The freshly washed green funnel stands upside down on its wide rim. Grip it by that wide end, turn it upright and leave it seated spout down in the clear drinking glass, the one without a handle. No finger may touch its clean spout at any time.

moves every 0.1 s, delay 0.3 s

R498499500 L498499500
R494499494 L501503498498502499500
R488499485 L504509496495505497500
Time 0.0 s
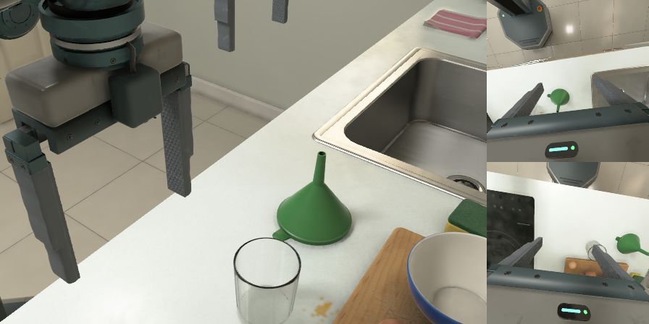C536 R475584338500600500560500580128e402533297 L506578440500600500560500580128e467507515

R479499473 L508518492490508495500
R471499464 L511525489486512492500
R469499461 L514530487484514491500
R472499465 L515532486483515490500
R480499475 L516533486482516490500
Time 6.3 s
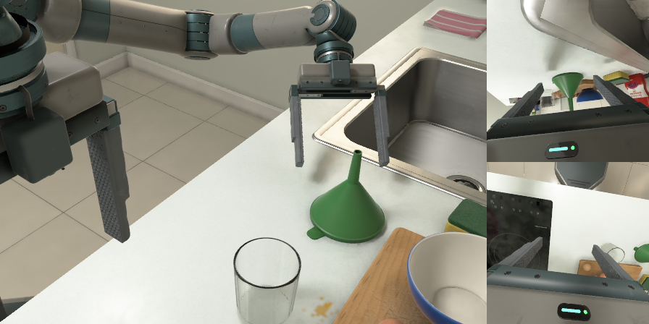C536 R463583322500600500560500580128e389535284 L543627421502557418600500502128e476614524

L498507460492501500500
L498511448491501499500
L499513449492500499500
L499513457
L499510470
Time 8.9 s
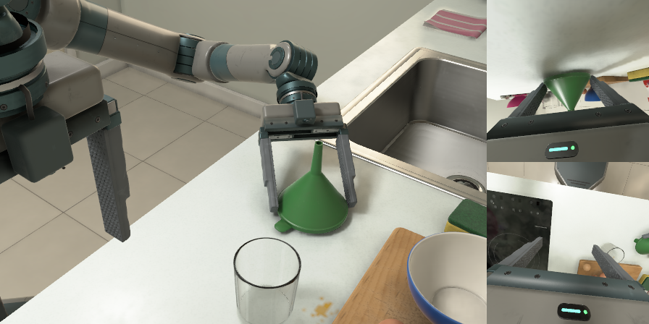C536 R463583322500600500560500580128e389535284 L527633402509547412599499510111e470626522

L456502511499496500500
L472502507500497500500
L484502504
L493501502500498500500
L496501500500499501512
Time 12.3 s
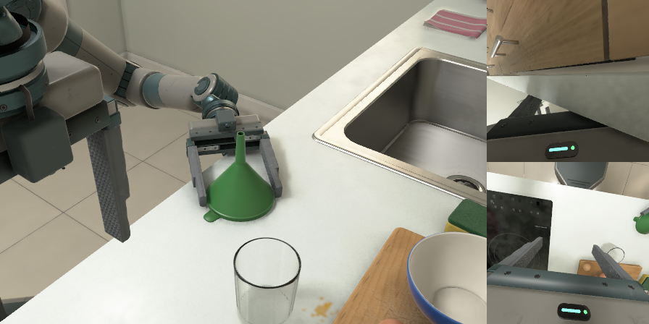C536 R463583322500600500560500580128e389535284 L502633408519514403598500519111e430647531

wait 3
L497492500
L495484500499501499500
L493472500500501496500
L491461498500502491500
L489451495501503481500
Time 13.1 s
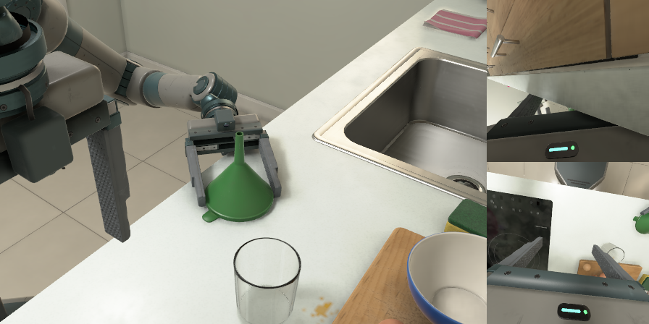C536 R463583322500600500560500580128e389535284 L501633408519514403598500519111e431647531

L489445491502505470500
L490442487504506457500
L492442483505507446500
L494443478505507439500
L496444474505507435500
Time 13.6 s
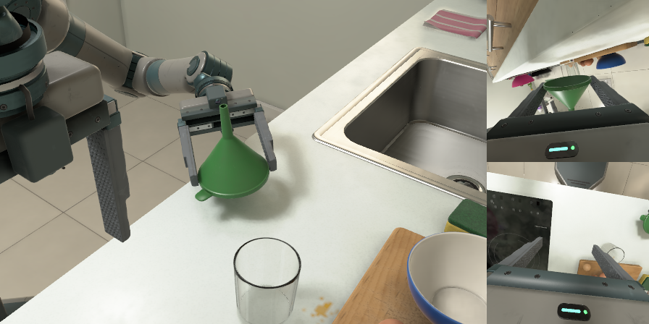C536 R463583322500600500560500580128e389535284 L498619407518512402597483516111e436642533

L499447469505506434500
L501450465505505434500
L504456460504503434500
L506461455503502434500e550487463
L509468451503501434500e547490458
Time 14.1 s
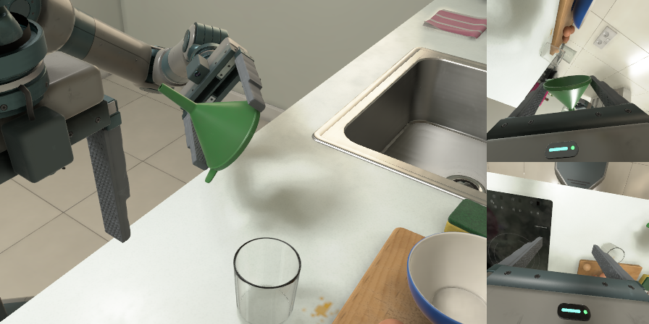C536 R463583322500600500560500580128e389535284 L497595397515505401548413504111e456636527

L511474448503500434500e544492455
L514482447503499434500e540492454
L515488446503498434500e536492456
L516494447503497435500e532489460
L515498450502496437500e530481468
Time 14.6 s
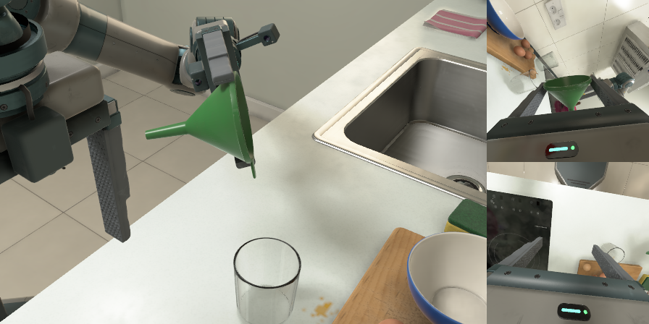C536 R463583322500600500560500580128e389535284 L500582380513497401469405499111e472631515

L513502456502496443500e530469481
L511504464501496450500e528461490
L509504474501496462500e523463495
L506504483501497473500e517471497
L502503490501498484500e510482498
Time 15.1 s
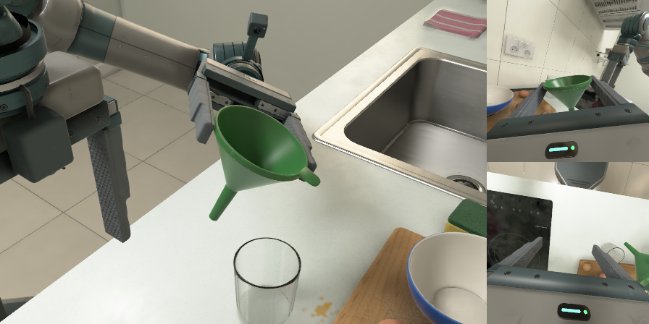C536 R463583322500600500560500580128e389535284 L506579360511489401407463494111e485626501

Le506490498
hold
hold
hold
hold
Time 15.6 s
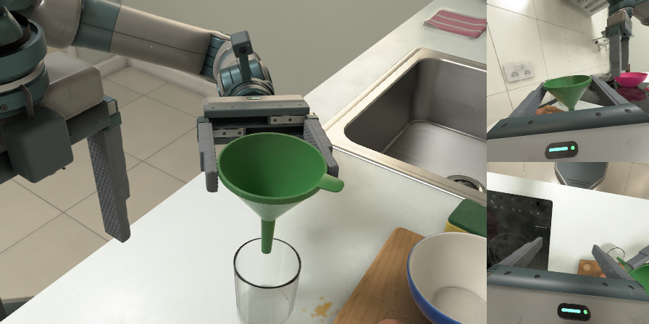C536 R463583322500600500560500580128e389535284 L509581353510486401400500490111e491615499

L499510500
L499523500500500501500
L499540499e494507505
L499549499e492511505
L498550499
L497543500
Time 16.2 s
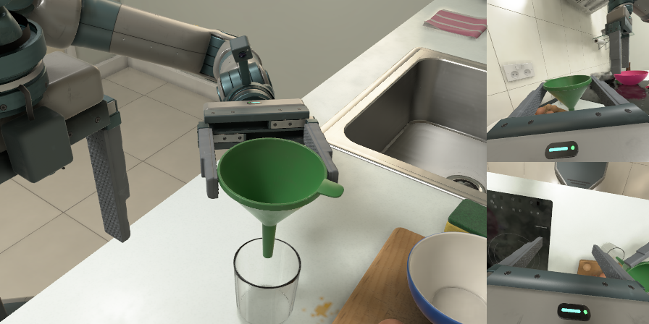C536 R463583322500600500560500580128e389535284 L509584353510486401400500490111e491616500

L497532500
L498523500
L498514500
L499509500
L498504500
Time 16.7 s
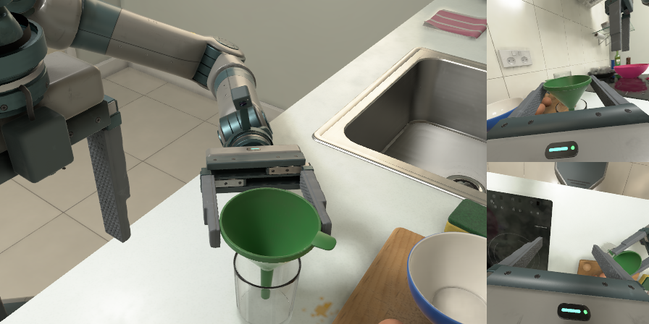C536 R463583322500600500560500580128e389535284 L509601352510486401400499490111e487621502

hold
hold
L499501499500500500517
hold
hold
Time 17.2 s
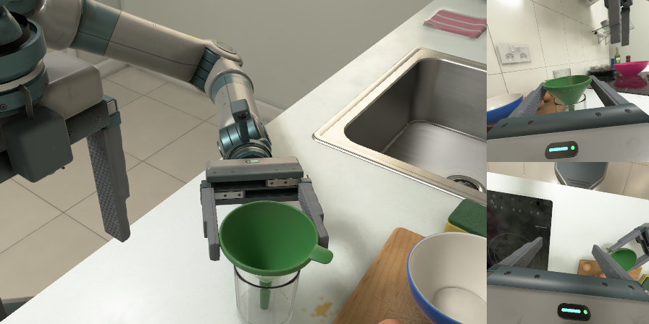C536 R463583322500600500560500580128e389535284 L509605352510486402400500490111e486622502

L498498500
L498498502
L497498508
L496498517
L495495533
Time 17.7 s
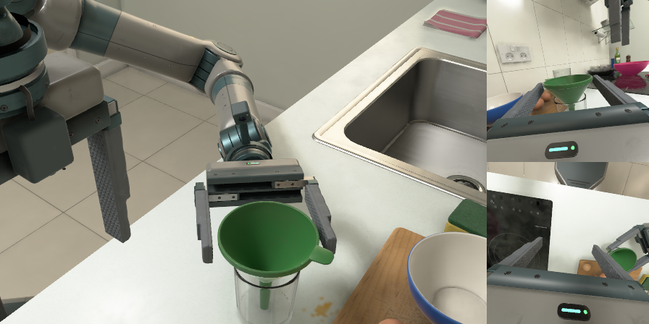C536 R463583322500600500560500580128e389535284 L509606352510486402400500490128e486622502

L493493547
L492488557e482470553
L492485559e480465554
L492484551e482466546
L493485539e486470535
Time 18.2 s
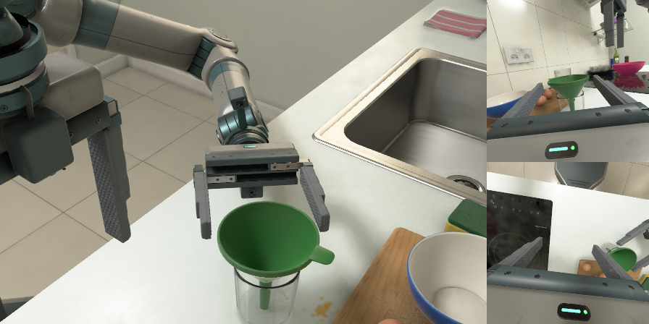C536 R463583322500600500560500580128e389535284 L508605363510486402401500490128e483619510

L495489524e492480521
Le496490510
hold
L498498501
hold
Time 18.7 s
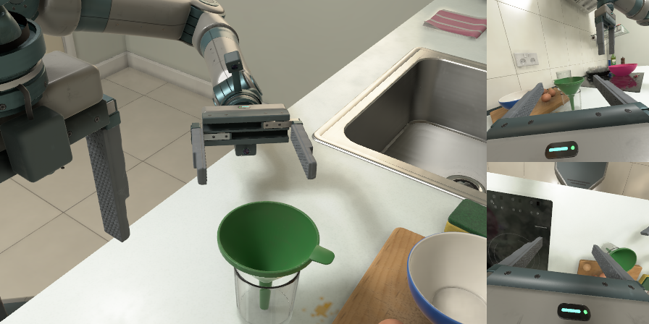C536 R463583322500600500560500580128e389535284 L506600380510486401401500490128e477607528

hold
hold
hold
hold
hold
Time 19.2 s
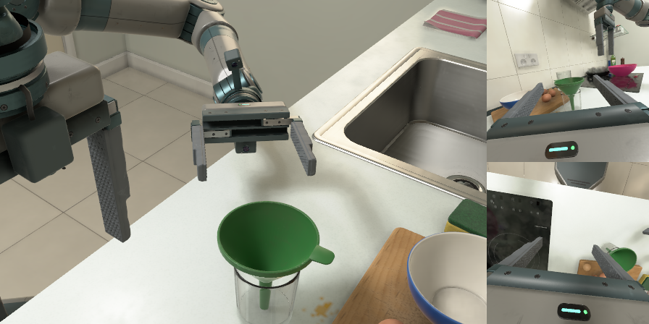C536 R463583322500600500560500580128e389535284 L506599381510486402400500490128e476606529

hold
hold
hold
hold
hold
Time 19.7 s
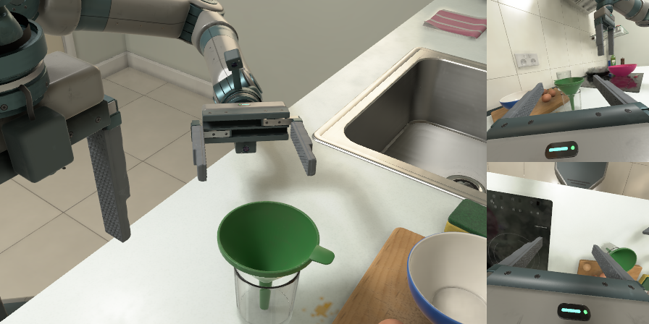C536 R463583322500600500560500580128e389535284 L506599381510486402400500490128e476606529

done
